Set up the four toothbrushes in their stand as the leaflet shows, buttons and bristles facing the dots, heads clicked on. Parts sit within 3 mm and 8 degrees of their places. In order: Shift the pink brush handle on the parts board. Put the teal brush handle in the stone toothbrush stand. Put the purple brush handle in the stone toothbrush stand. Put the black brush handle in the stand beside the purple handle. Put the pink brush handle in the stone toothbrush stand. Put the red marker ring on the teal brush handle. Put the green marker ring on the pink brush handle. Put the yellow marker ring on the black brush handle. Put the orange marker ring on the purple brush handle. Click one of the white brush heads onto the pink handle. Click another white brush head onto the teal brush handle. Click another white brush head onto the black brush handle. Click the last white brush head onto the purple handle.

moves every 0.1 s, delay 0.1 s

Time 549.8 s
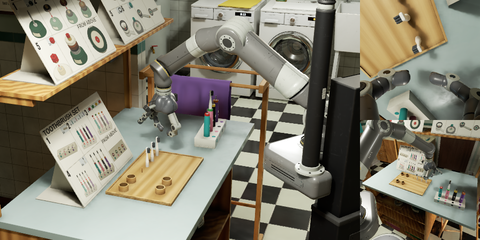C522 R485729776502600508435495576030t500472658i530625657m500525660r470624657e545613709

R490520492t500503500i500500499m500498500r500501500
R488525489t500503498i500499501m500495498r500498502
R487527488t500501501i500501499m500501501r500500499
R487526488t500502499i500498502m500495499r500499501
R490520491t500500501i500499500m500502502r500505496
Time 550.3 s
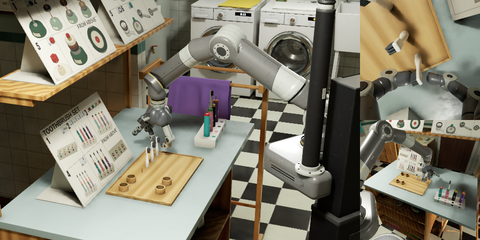C522 R479742771502600508435495576023t500475657i530623658m500521659r470621661e539621709

R494513495i500502498m500502501r500505496
R498506498r500503497
Rr500501499
hold
hold
Rt500506500i500502498m500495500
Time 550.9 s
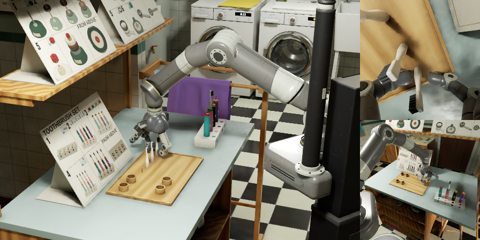C522 R477746769502600509435495576025t500475658i530623659m500523660r470625657e537623708

hold
Rm500495500
Rt500503500m500495500
Rt500498500m500495500
Rm500495500
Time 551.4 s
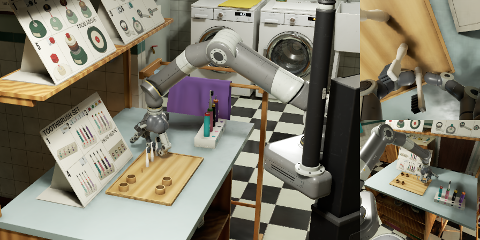C522 R477746769502600509435495576012t500480658i530622660m500515660r470625657e537623708

Rm500495500
Rm500495500
Rm500495500
Rt500503499m500498498r500499501
Rt500507497i500499500m500493495r500496504
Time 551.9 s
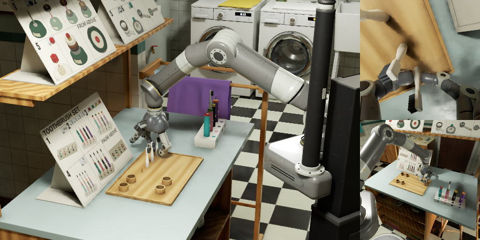C522 R477746769502600509435495576010t500478658i530622660m500511661r470625657e537623708

Rt500510495i500496503m500489492r500493506
R500498500i500493506m500488492r500491507
R500494500t500509496i500494504m500487493r500490507
R500490500i500496503r500494505
R500487500i500496503r500498502
